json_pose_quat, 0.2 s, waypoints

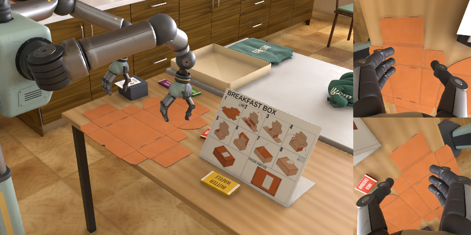R 578 -227 160, -23 -1 -97, -86 47 20, 73, tips 0 -48 145, 23 42 146, 0 42 146, -23 42 146. L 596 202 118, -23 7 -97, 97 -7 -24, 74, tips 0 49 145, 23 -43 147, 0 -43 147, -23 -43 147. Base. Camera -434 -1274 1011, 60 62 -51, 72 -70 0
{"right": {"position": [0.578, -0.227, 0.160], "rotation": [0.099, 0.511, -0.852, -0.056], "gripper": 0.073, "thumb": [0.000, -0.048, 0.145], "index": [0.023, 0.042, 0.146], "middle": [0.000, 0.042, 0.146], "ring": [-0.023, 0.042, 0.146]}, "left": {"position": [0.596, 0.202, 0.118], "rotation": [0.104, -0.730, -0.673, 0.062], "gripper": 0.074, "thumb": [0.000, 0.049, 0.145], "index": [0.023, -0.043, 0.147], "middle": [0.000, -0.043, 0.147], "ring": [-0.023, -0.043, 0.147]}, "base": [0.000, 0.000, 0.000]}

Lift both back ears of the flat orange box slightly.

{"right": {"position": [0.593, -0.221, 0.105], "rotation": [0.111, 0.591, -0.797, -0.062], "gripper": 0.072, "thumb": [0.000, -0.047, 0.145], "index": [0.023, 0.043, 0.146], "middle": [0.000, 0.043, 0.146], "ring": [-0.023, 0.043, 0.146]}, "left": {"position": [0.604, 0.210, 0.075], "rotation": [0.114, -0.663, -0.737, 0.064], "gripper": 0.071, "thumb": [0.000, 0.046, 0.145]}}
